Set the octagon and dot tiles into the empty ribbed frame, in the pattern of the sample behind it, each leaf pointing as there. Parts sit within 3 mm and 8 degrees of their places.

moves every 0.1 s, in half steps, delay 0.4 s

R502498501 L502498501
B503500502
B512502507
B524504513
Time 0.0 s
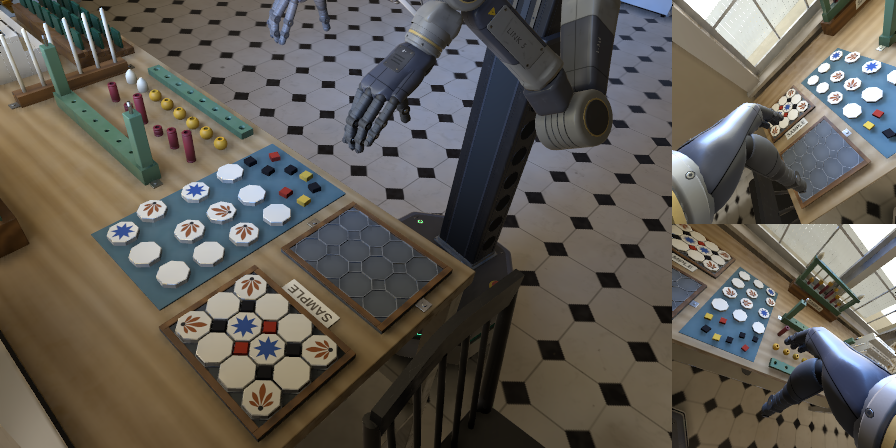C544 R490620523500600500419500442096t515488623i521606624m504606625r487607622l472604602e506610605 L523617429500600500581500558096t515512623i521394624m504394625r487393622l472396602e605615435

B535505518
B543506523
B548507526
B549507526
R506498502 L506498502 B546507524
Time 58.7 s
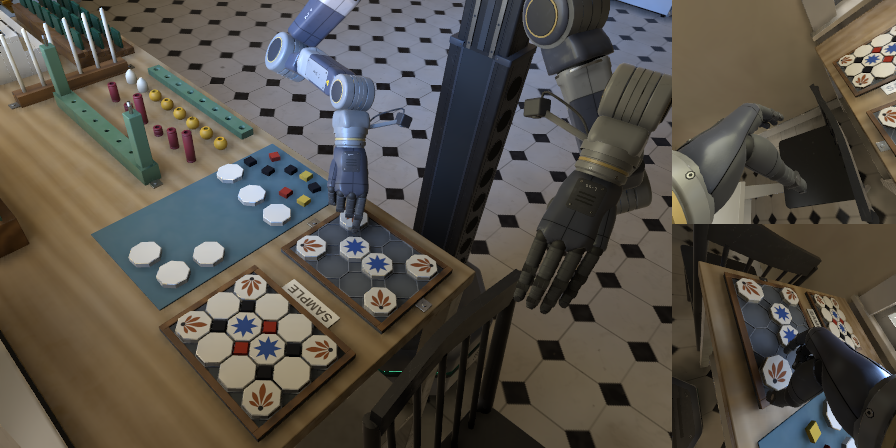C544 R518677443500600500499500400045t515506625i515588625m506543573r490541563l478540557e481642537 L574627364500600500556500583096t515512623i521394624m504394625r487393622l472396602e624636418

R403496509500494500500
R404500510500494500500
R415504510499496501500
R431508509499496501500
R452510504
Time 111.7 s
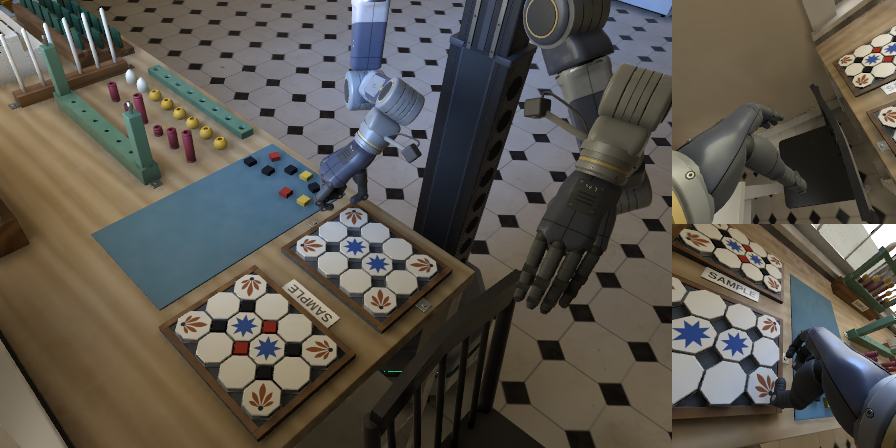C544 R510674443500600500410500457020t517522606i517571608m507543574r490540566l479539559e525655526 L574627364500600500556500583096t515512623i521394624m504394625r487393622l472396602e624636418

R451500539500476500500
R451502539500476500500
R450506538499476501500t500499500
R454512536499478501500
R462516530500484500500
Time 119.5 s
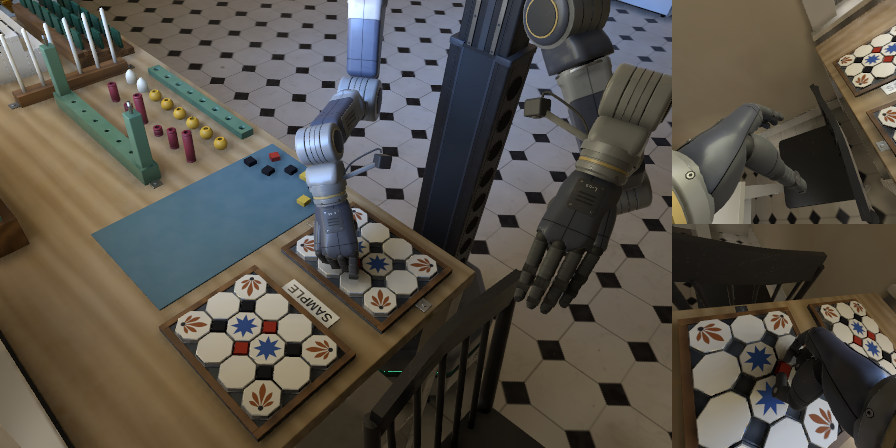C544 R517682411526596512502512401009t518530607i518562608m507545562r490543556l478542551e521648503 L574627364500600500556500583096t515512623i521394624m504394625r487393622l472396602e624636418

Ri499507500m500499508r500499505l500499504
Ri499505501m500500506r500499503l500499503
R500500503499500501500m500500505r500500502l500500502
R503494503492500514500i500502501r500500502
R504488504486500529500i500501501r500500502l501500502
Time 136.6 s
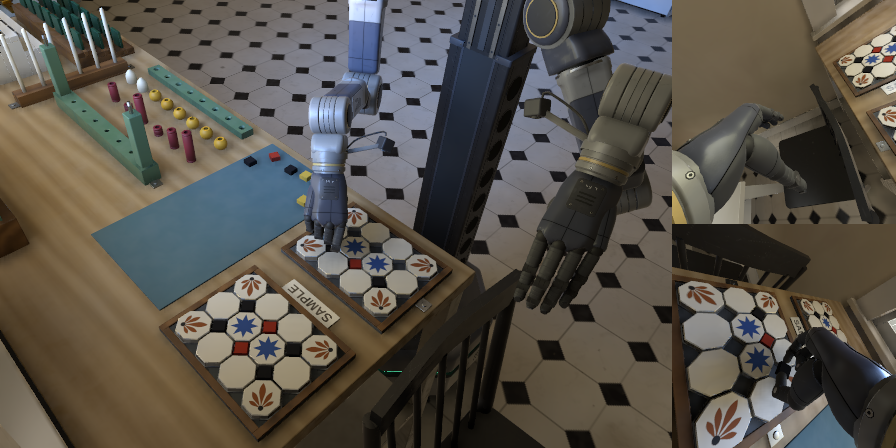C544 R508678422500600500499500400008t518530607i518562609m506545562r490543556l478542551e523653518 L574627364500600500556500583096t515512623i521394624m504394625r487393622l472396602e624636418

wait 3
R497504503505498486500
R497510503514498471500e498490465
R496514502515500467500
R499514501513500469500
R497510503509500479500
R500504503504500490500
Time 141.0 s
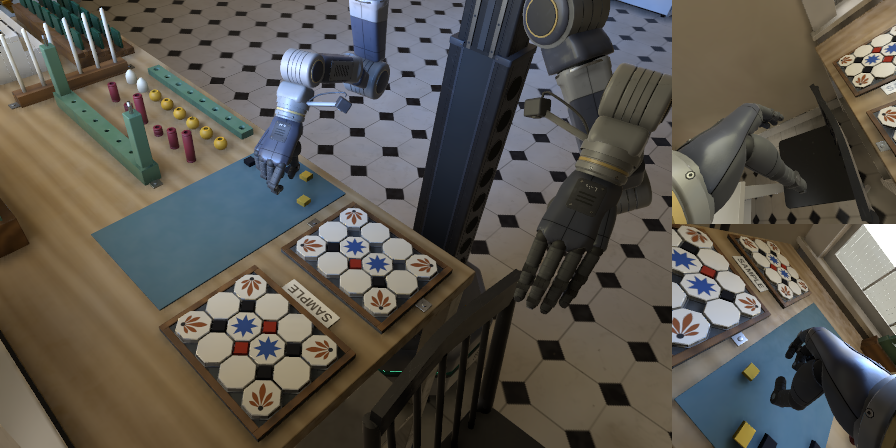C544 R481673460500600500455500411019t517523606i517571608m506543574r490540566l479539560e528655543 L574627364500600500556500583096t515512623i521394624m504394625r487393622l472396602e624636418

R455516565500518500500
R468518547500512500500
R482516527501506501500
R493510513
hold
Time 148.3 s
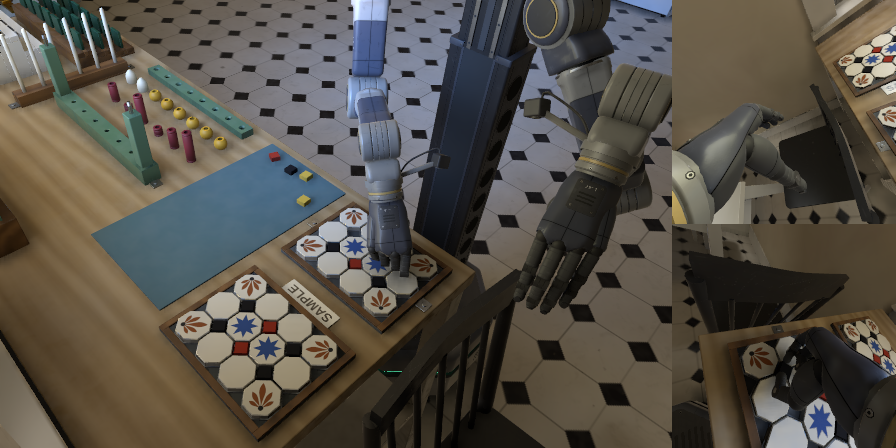C544 R539681411522597510502510400009t518530607i518561608m507545563r490543556l478542551e525650507 L574627364500600500556500583096t515512623i521394624m504394625r487393622l472396602e624636418

R496502499
Rt499506496i501494498
R494500500t499504497i501495498
Rt499501499i500498499
Rt500499500i500501500
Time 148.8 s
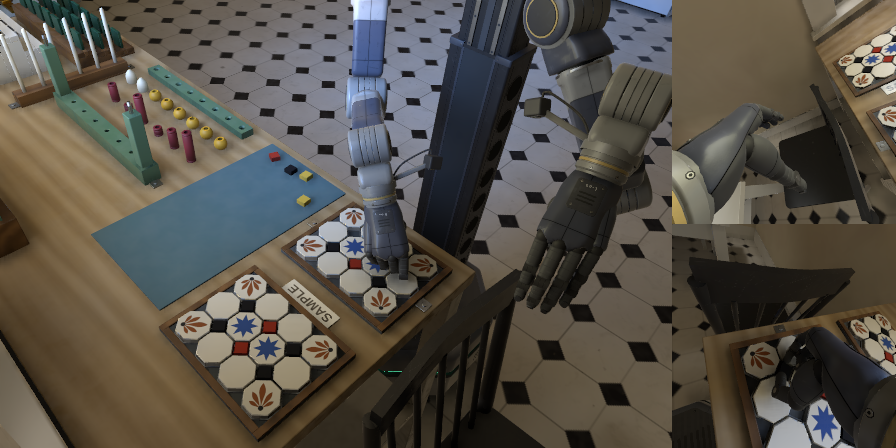C544 R539682411527596512503512401009t518529607i518561608m507545563r490543556l478542551e525649506 L574627364500600500556500583096t515512623i521394624m504394625r487393622l472396602e624636418

Rt500497500i500502500
Rt500496501i499504500
Rt500495500i499506500
Rt499496499i498510500m500499505r500498504l500498504
Ri499510500m500500506r500499503l500499503
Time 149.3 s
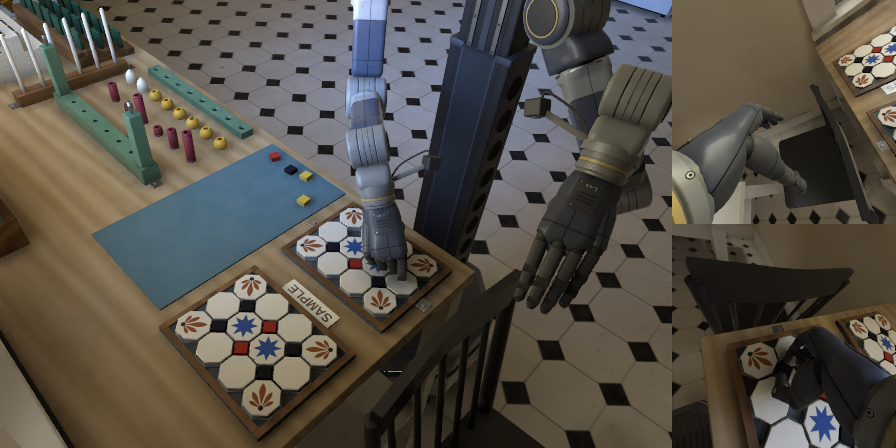C544 R539682411527596512503512401009t518529608i518561608m507545563r490543556l478542551e525649506 L574627364500600500556500583096t515512623i521394624m504394625r487393622l472396602e624636418

Ri499508500m500500506r500498507l501498505
Ri499506501m500500505r500499504
R501500501499500504500i499503501m500499505r500500504l500500502
R503494503493500516500r500500502l500500502
R506490506486500529500r500500502
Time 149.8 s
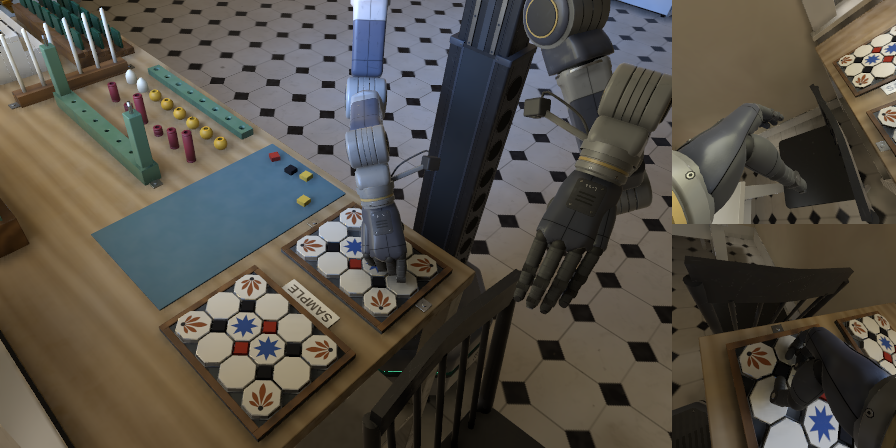C544 R538682411527596512502512401018t518523607i517568607m507545566r490542558l478540553e524649506 L574627364500600500556500583096t515512623i521394624m504394625r487393622l472396602e624636418

R506484506484500534500i500498501r500500502l501499503
R506478506485500533500i501496500m500500501r500500502l500500502
R500474511492502520500r500499501
R488474521496504507500
R468478542499510501500i500499500
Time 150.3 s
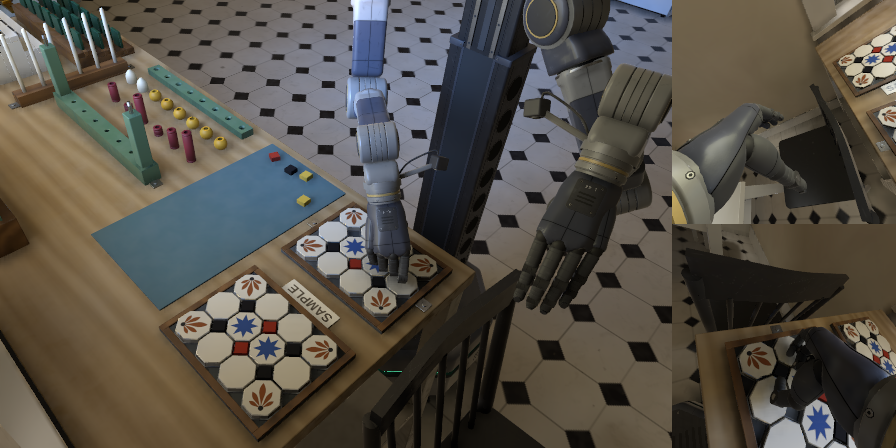C544 R538681411516599507501507400021t517523607i516575608m507544574r490541564l478539558e525650508 L574627364500600500556500583096t515512623i521394624m504394625r487393622l472396602e624636418

R452484565500514500500l501500500
R442490578501518499500
R439496583501520499500
R438500585500524500500
R439500583501524501500
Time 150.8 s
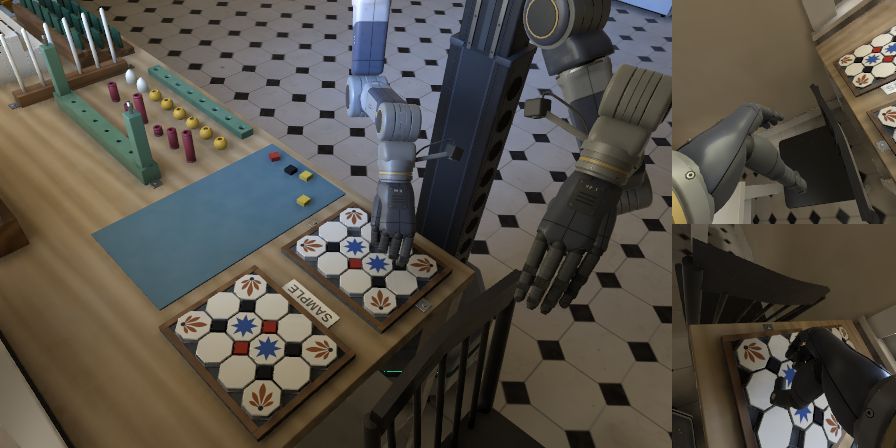C544 R535675415500600499497499400019t517523607i517571608m507544574r490540566l478539559e525652514 L574627364500600500556500583096t515512623i521394624m504394625r487393622l472396602e624636418

R438500582501526501500
R438500582500526500500
R438500582500526500500
R437498583501526501500
R439500583501526501500
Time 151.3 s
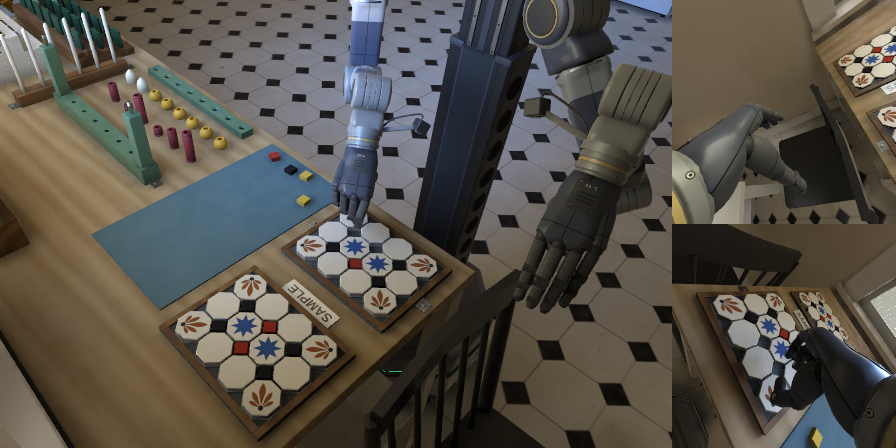C544 R519673437500600499477499403019t517523607i517570608m507544574r490540566l479539559e524655534 L574627364500600500556500583096t515512623i521394624m504394625r487393622l472396602e624636418

R439500583501524499500
R439502583501522499500e518480562
R439504580500520500500e518478559
R448510572501518501500
R456516560501514501500
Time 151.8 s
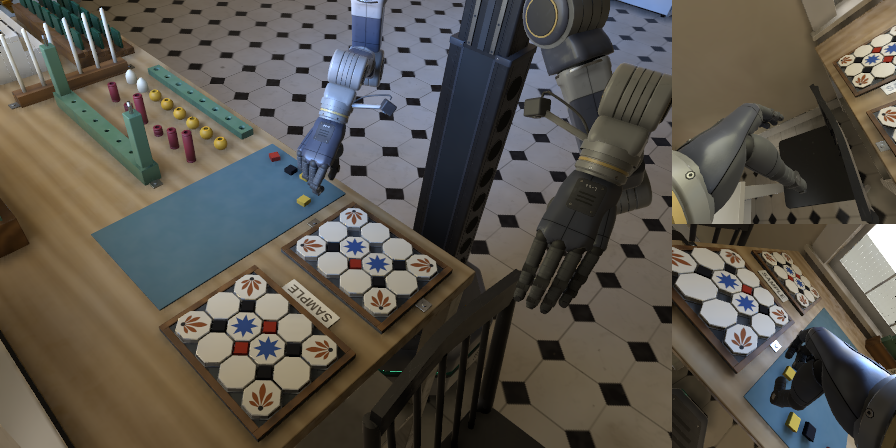C544 R503673458499600499455499411019t517523607i517570608m507544574r490540566l479539559e527653554 L574627364500600500556500583096t515512623i521394624m504394625r487393622l472396602e624636418

R470518540500508500500
R482516524500504500500
R493510513
R500504506500502500500
R500500503
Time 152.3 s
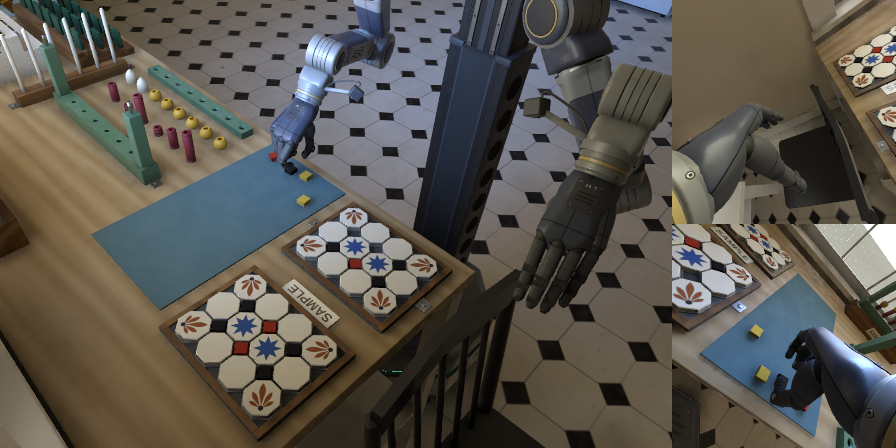C544 R487675478500600500439500421019t517523607i517570608m507544574r490540566l479539559e533647569 L574627364500600500556500583096t515512623i521394624m504394625r487393622l472396602e624636418

hold
hold
hold
R500508500499498501500
R500518500499496501500
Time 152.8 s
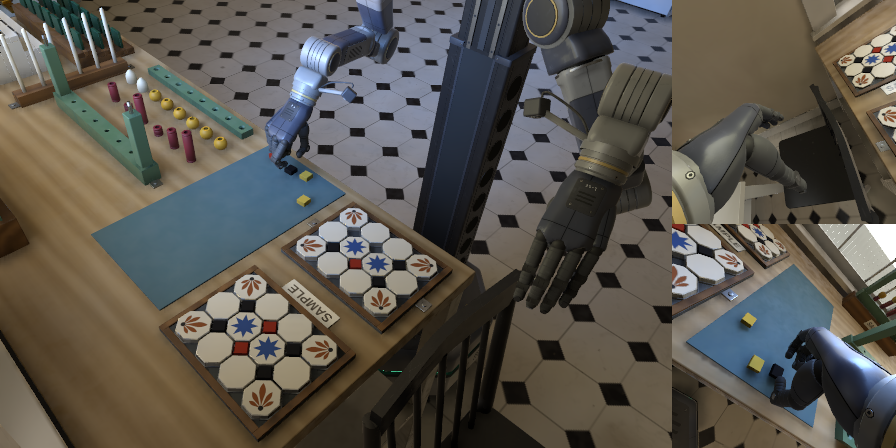C544 R484678483500600500436500423019t517523607i517570608m507544574r490540566l479539559e535646571 L574627364500600500556500583096t515512623i521394624m504394625r487393622l472396602e624636418

R501524501
R501522501
R500516503
R500510503
hold
hold
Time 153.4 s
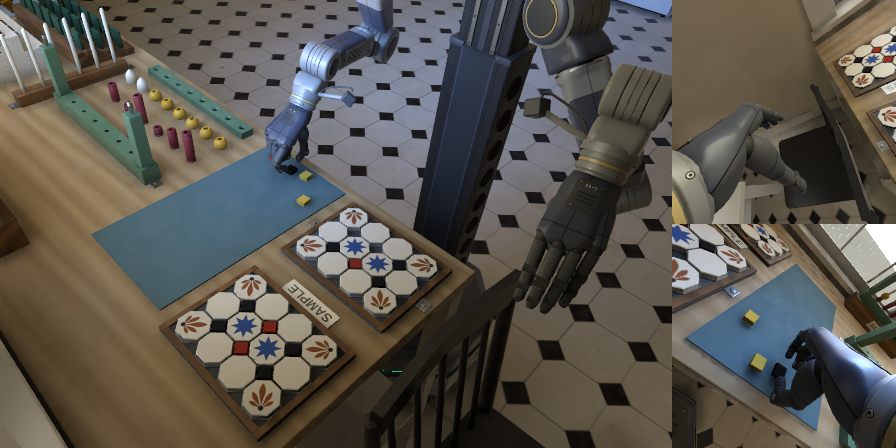C544 R484681483499600500438500422019t517523607i517570608m507544574r490540566l479539559e535645572 L574627364500600500556500583096t515512623i521394624m504394625r487393622l472396602e624636418

Rt500504500i500496500
Rt500505500i500495500
Ri500495500
Rt500503500i500495500
Ri500495500
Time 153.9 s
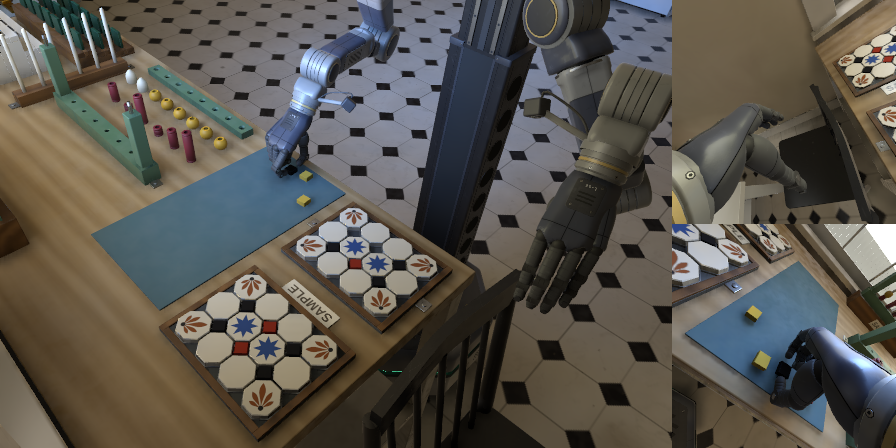C544 R484684483499600500437499422019t517523607i517570608m507544574r490540566l479539559e535645573 L574627364500600500556500583096t515512623i521394624m504394625r487393622l472396602e624636418

Rt501502500i501495500
Rt501503500i501495500
Rt500502500i500499500
Rt500501498i500498498m500500499
Rt500504497i501495497m500500497r500501498l500500498
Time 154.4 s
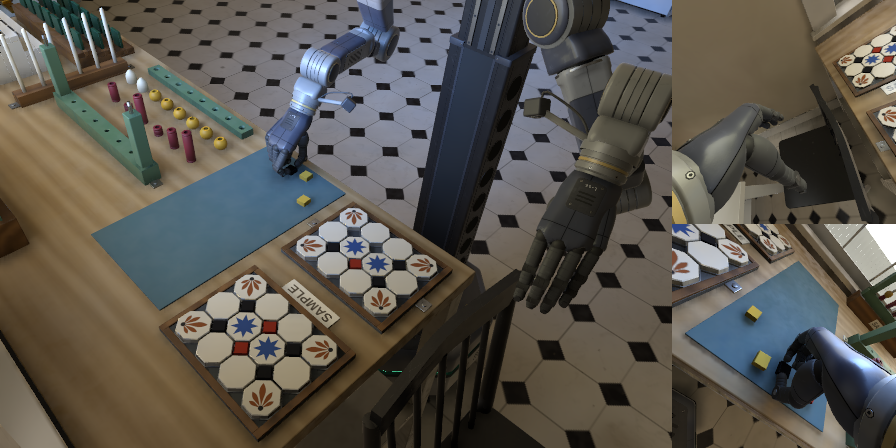C544 R484684483499600500437499422009t517529607i518562608m507544574r490540566l479539559e535645573 L574627364500600500556500583096t515512623i521394624m504394625r487393622l472396602e624636418

R501498501t500505497i501493497r500500497
R501484501500498500500m500500497r500500497l501500497
R503468497500496500500m500500497r500500497
R516456477500490500500i501493496m500500497r500500497l501501498
R530454454500482500500m500500497r500500497l500500498
R544468434500476500500
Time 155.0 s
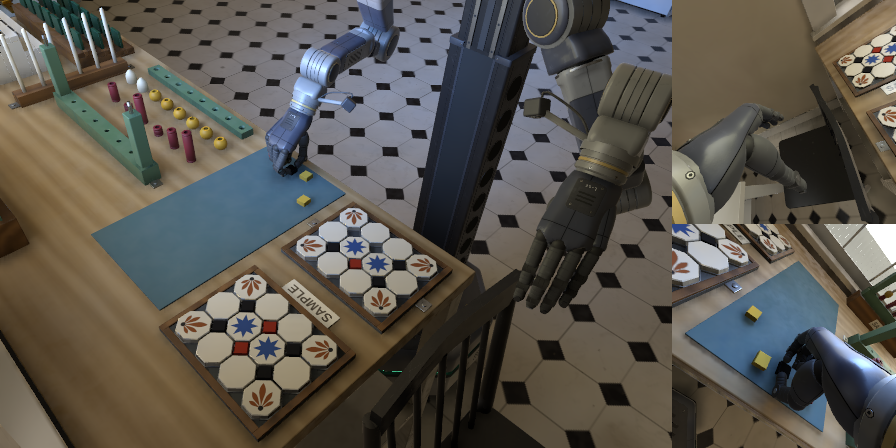C544 R484684483499600500437499422008t518530607i518562608m507544572r490540565l479539558e535645573 L574627364500600500556500583096t515512623i521394624m504394625r487393622l472396602e624636418

R554484424500472500500m500500497r500500497l500500498
R556494421500468500500
R556498421500466500500m500500497r500501498l500501498
R556500421499466499500
R555500420499466499500m500501498r499501499l500501498
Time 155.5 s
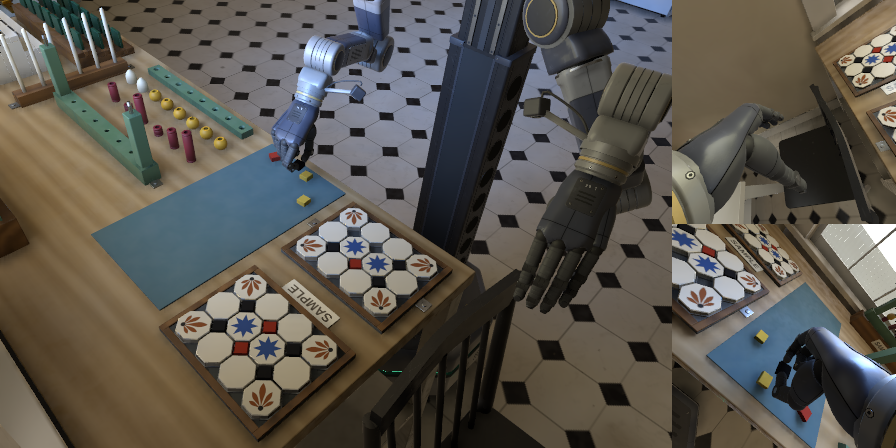C544 R490674473499600500448500415008t518530607i518562608m507544568r490540560l479539555e531650564 L574627364500600500556500583096t515512623i521394624m504394625r487393622l472396602e624636418

R555500420500468500500
R555502422500470500500m500501499r499501499l500501499
R548508433499476499500
R538514445497482500500
R526516464497488500500r500502499
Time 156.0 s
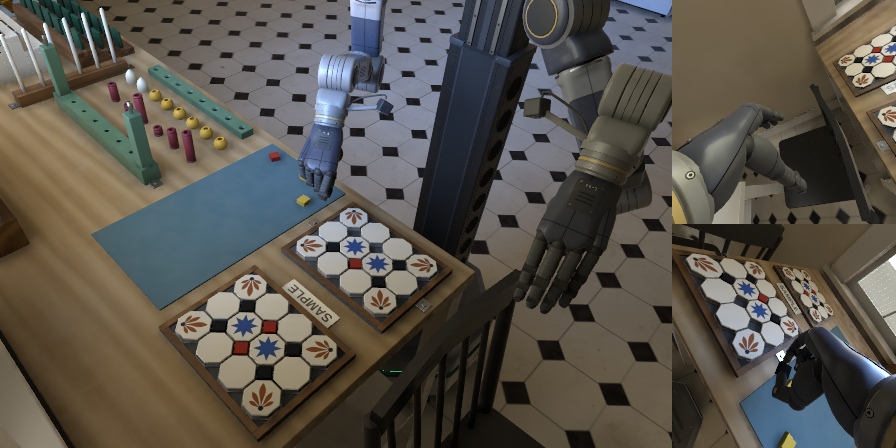C544 R505674451500600500477500403008t518530607i518562608m507544564r490541557l479541552e526655545 L574627364500600500556500583096t515512623i521394624m504394625r487393622l472396602e624636418

R517514480499492499500
R507506493
hold
hold
hold
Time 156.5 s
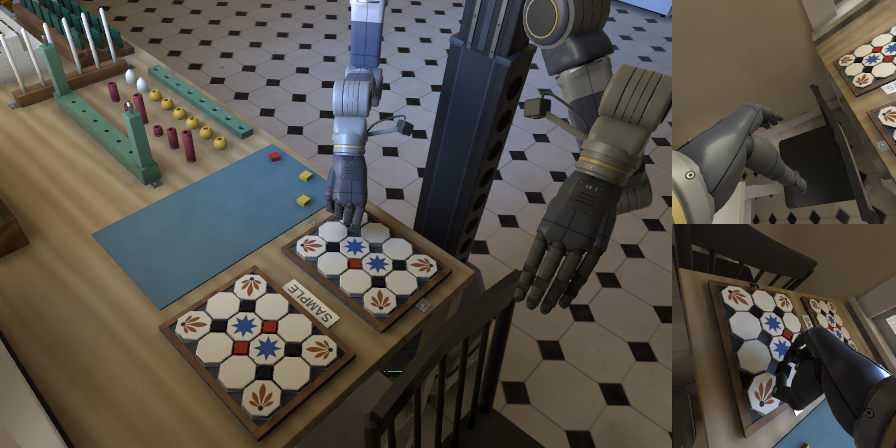C544 R517677433499600500498500400009t518530607i518562608m507545563r490542556l478542551e525655530 L574627364500600500556500583096t515512623i521394624m504394625r487393622l472396602e624636418

R500500503
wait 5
R497506503507500487500
R497512503512500473500
R496514502515498467500
R496512502513498469500
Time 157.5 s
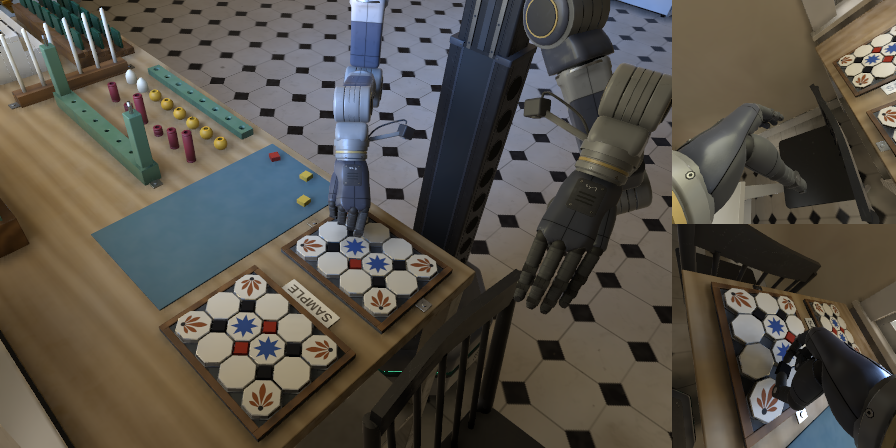C544 R518678432500600500500500400009t518530607i518562608m507545563r490543556l478542551e525655529 L574627364500600500556500583096t515512623i521394624m504394625r487393622l472396602e624636418

R499508501509498479500
R500506503504500490500
hold
hold
R497502503
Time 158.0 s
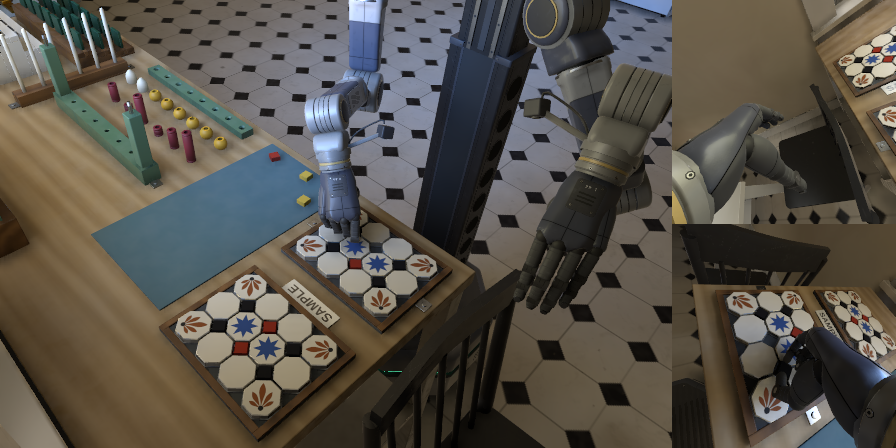C544 R518681432524596511502511401009t518530607i518562608m507545563r490543556l478542551e524654523 L574627364500600500556500583096t515512623i521394624m504394625r487393622l472396602e624636418

R496502502
R496500499
R496500499t499503498i501495498
Rt500501499i501498499
Rt500499500i500501500
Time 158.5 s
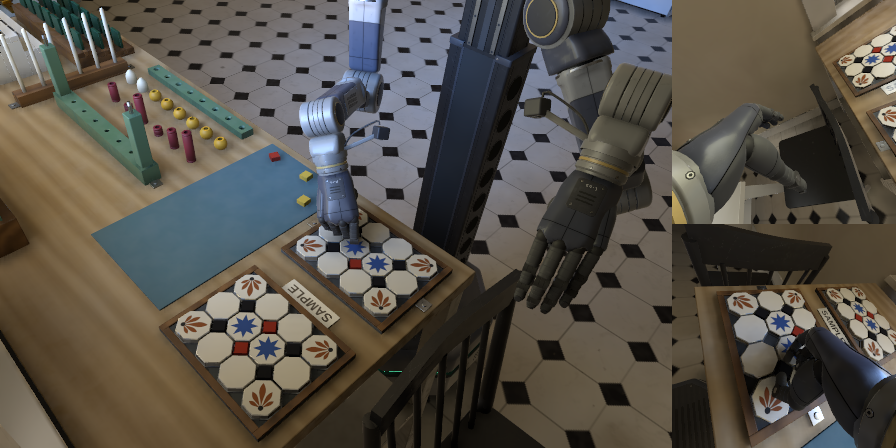C544 R518682432526596512502512401009t518530607i518562608m507545563r490543556l478542551e523654522 L574627364500600500556500583096t515512623i521394624m504394625r487393622l472396602e624636418

Rt500498500i500503500
Rt500496500i499504500
Rt499495500i499505500
Rt499495499i498509500m500499505r500498503l500498504
Ri498509500m500500506r500499503l500499503
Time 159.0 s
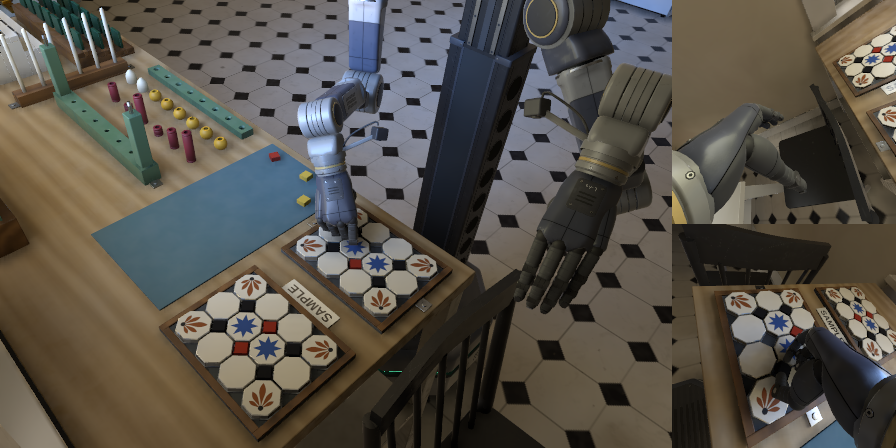C544 R518682432526596512502512401009t518529607i518562608m507545563r490543556l478542551e523654522 L574627364500600500556500583096t515512623i521394624m504394625r487393622l472396602e624636418

Ri499508501m500500506r500498506l501498506
Ri499505501m500500505r500499503l501499504
R500500503499500501500t500501500m500499505r500500502l500500503
R503496503493500516500r500500502l500500502
R504490504486500529500i500501501
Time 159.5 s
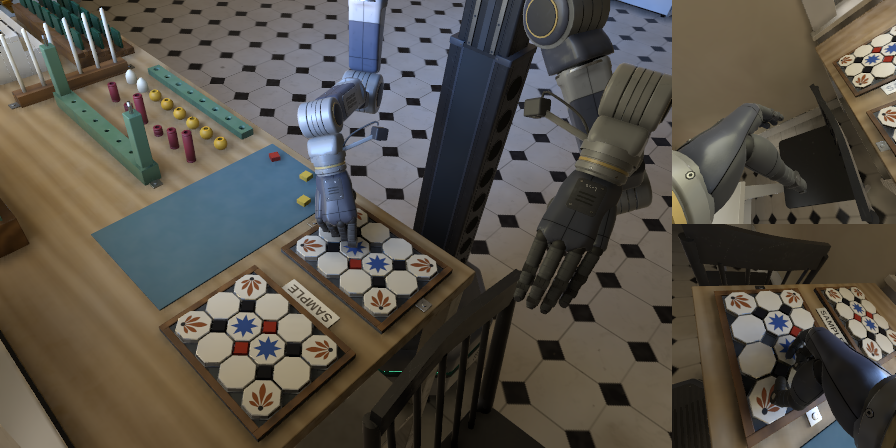C544 R518682432526596512502512401020t517523606i517571607m507545568r490542559l478540554e523654522 L574627364500600500556500583096t515512623i521394624m504394625r487393622l472396602e624636418

R506482506484500534500i500499501r500500502
R506478508485500533500i501497500r500500502l501500501
R499474513492504520500i501497500
R486474523497510506500i500497499
R468478545500520500500r500499501
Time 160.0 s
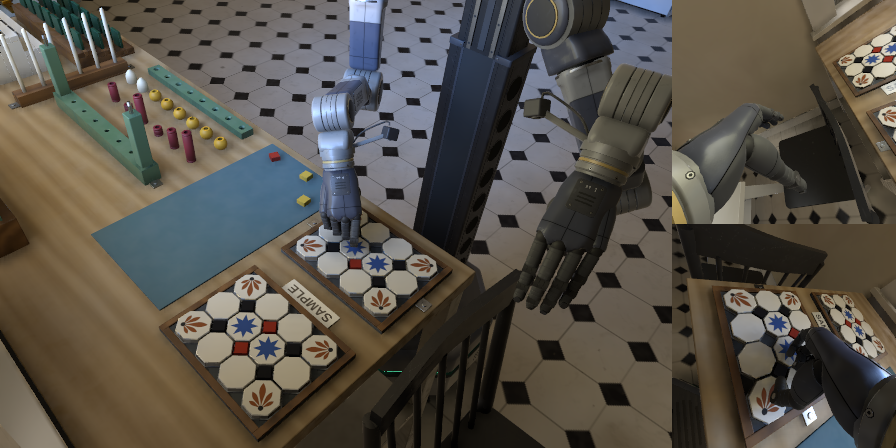C544 R517680432512599505501505400021t517523606i516574608m507544574r490541563l478539558e524655525 L574627364500600500556500583096t515512623i521394624m504394625r487393622l472396602e624636418

R453484566500528500500
R449492576500534500500
R451496575500536500500
R453498569500536500500
R455500565501538501500
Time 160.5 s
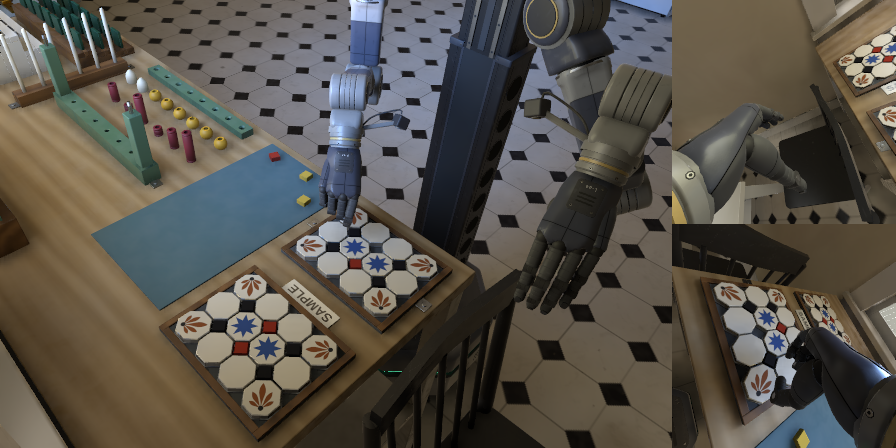C544 R513674439500600500489500401018t517524606i517570607m507544574r490541565l479539559e525655533 L574627364500600500556500583096t515512623i521394624m504394625r487393622l472396602e624636418

R456500563501538501500
R457500562500536500500e502488547
R457500562500536500500
R459500563500536500500
R456500566500536500500
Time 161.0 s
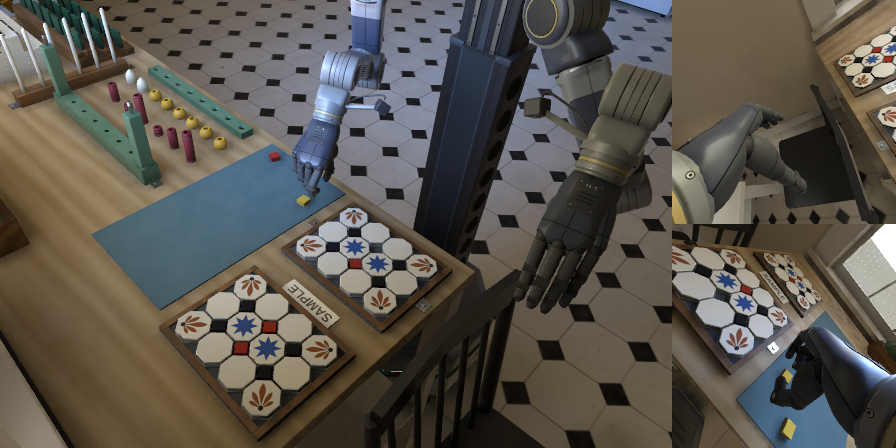C544 R499673458499600500456500410018t517524606i517570607m507544574r490540566l479539559e527654550 L574627364500600500556500583096t515512623i521394624m504394625r487393622l472396602e624636418

R455500565501536501500
R452502567503536500500
R451504572500536500500
R453510569500534500500
R459516563500528500500e517484525
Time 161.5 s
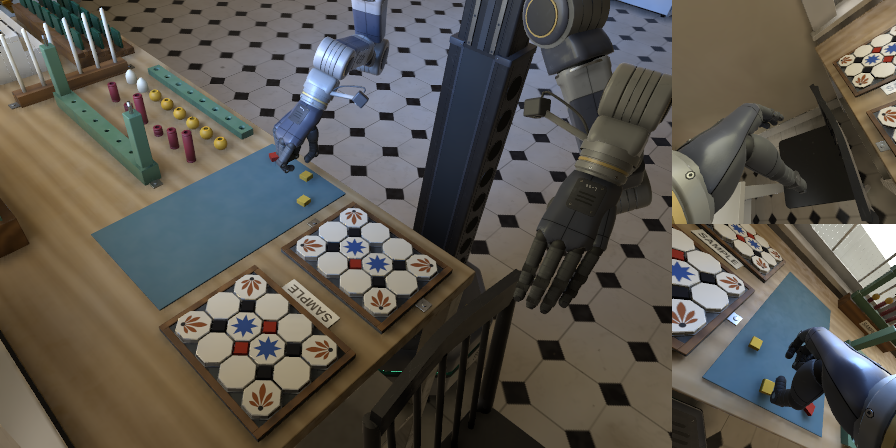C544 R489673473500600499430499429018t517524606i517570607m507544574r490540566l479539559e529650563 L574627364500600500556500583096t515512623i521394624m504394625r487393622l472396602e624636418

R468518547500518500500
R481516529500510500500
R492510514
R499504504501502501500
R501500501
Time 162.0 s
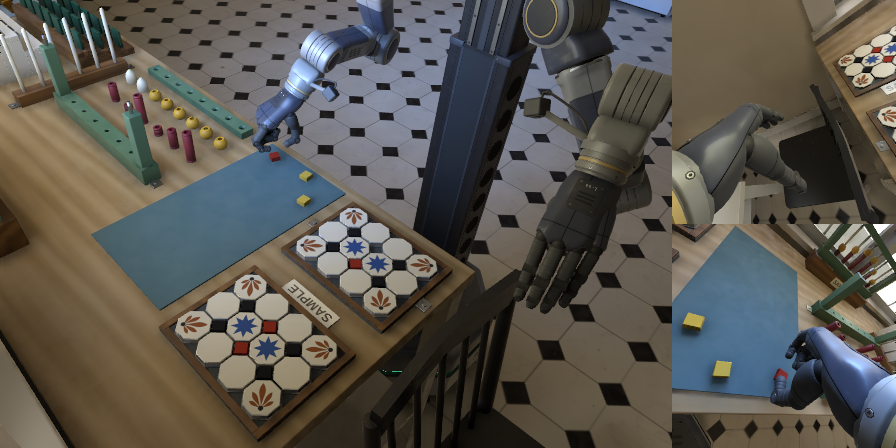C544 R475676493500600500410500456018t517524606i517570607m507544574r490540566l479539559e535646570 L574627364500600500556500583096t515512623i521394624m504394625r487393622l472396602e624636418

hold
hold
hold
R501508501
R503518500499502499500
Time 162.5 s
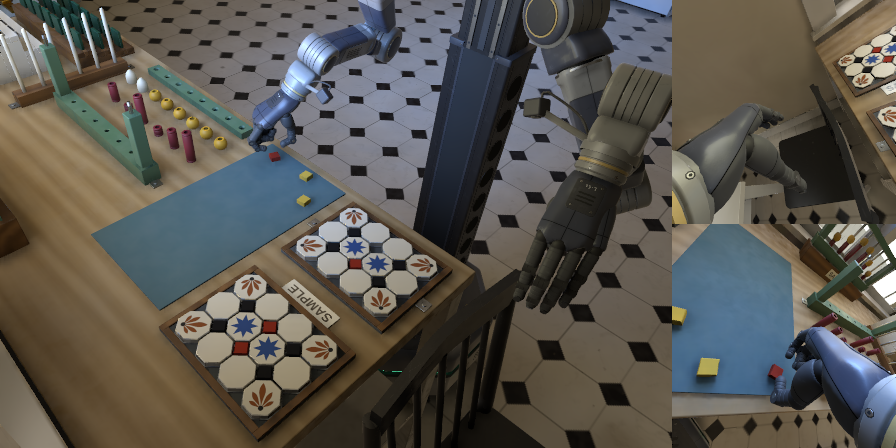C544 R473678495500600501409500459018t517524606i517570607m507544574r490540566l479539559e536645572 L574627364500600500556500583096t515512623i521394624m504394625r487393622l472396602e624636418

R501522501
R501522501
R501516501
R500510503
R500506503
hold
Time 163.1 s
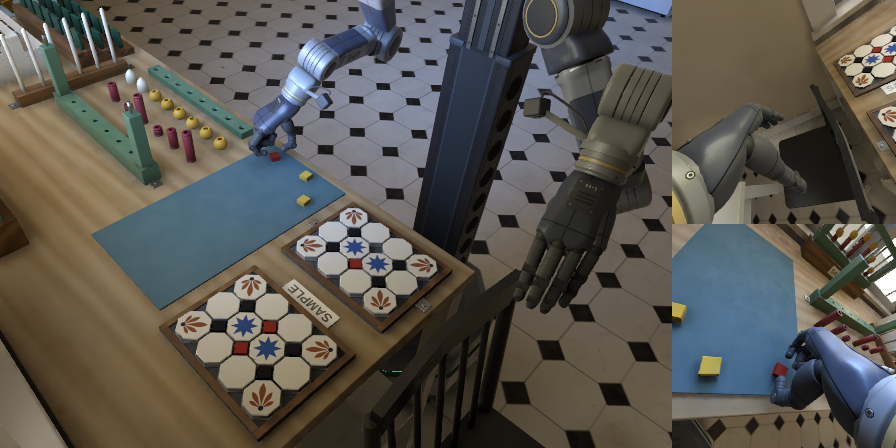C544 R473682495500600500408500460018t517524606i517570607m507544574r490540566l479539559e537645572 L574627364500600500556500583096t515512623i521394624m504394625r487393622l472396602e624636418

hold
Rt500503500i500496500
Rt500504500
Ri500495500
Rt500503500i500495500
Ri500495500
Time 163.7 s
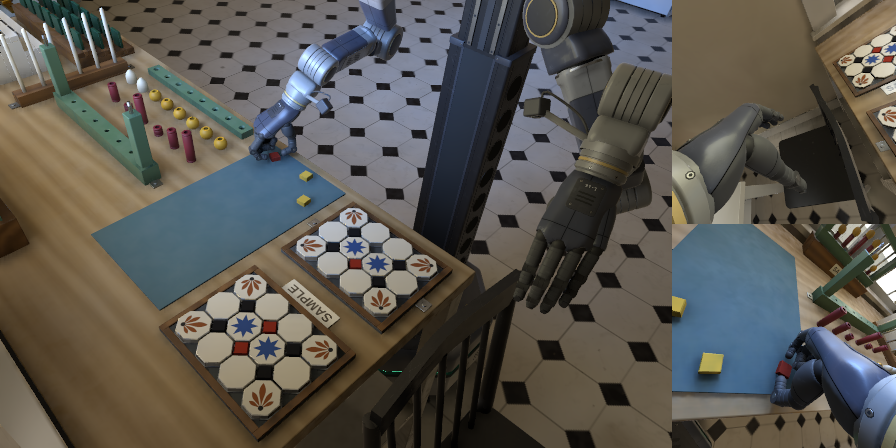C544 R474684495500600500408500460018t517524606i517570607m507544574r490540566l479539559e537644573 L574627364500600500556500583096t515512623i521394624m504394625r487393622l472396602e624636418

Rt500502500i500495500
Rt500503500i500495500
Rt500502500i500500501
Rt500501499i500498499
Rt501503498i501496497m500500498r500500498l500500498
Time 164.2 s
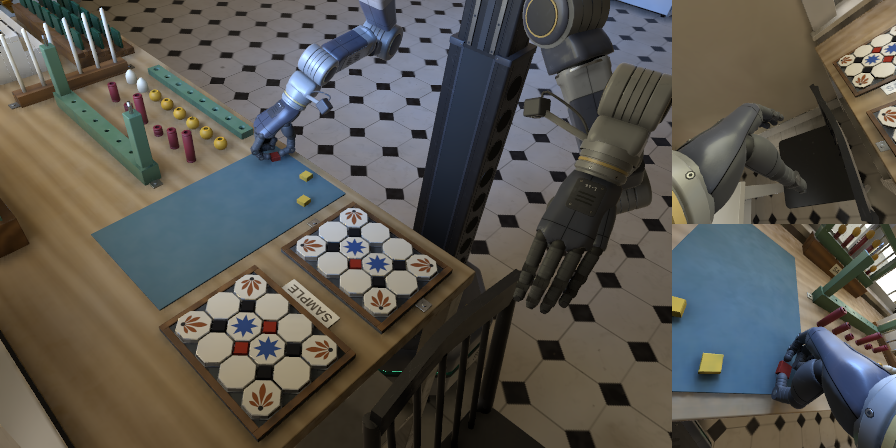C544 R474684495500600500408500460010t517529606i518563608m507544574r490540566l479539559e537644573 L574627364500600500556500583096t515512623i521394624m504394625r487393622l472396602e624636418

R499498501t501505497i501494496m500500497r500500497
R500482500m500500497r500500497l501500497
R506466497500496500500t500506497i501492497m500500497r500500497
R521456476500488500500m500500497r500500497l501501498
R537454453500478500500m500500497r500500497l500500498
R551468435500472500500
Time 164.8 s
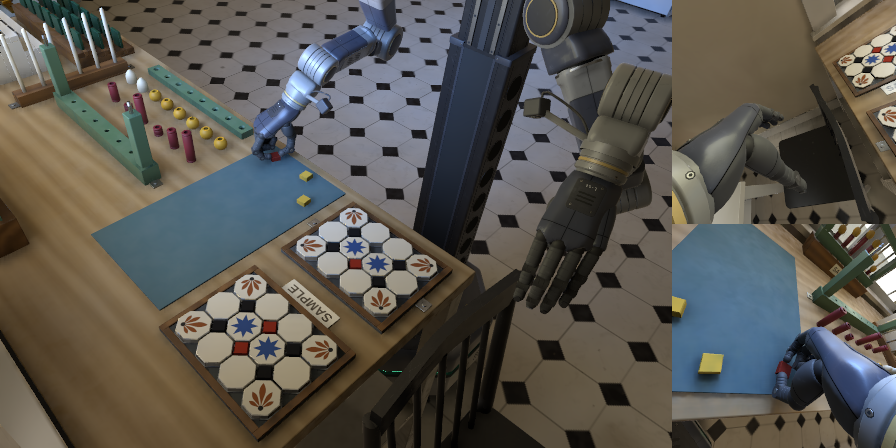C544 R473684495500600500408500460008t518530607i518562608m507544572r490540564l479539558e537645573 L574627364500600500556500583096t515512623i521394624m504394625r487393622l472396602e624636418

R559486424500468500500m500500497r500501497l500500498
R561496422500466500500
R558500425499464499500m500500497r500501498l500501498
R554500430499464499500
R554500432500464500500m500501498r500501498l500501498
